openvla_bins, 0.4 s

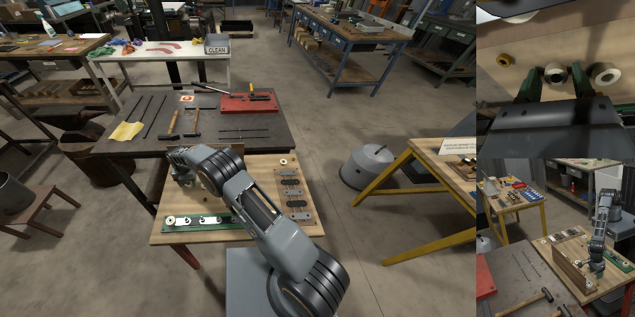R -241 116 836, 0 67 75, 100 -4 3, 54. Base. Camera 724, 0 -66 -75

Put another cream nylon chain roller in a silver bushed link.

128 131 132 128 128 128 146 128 128 128
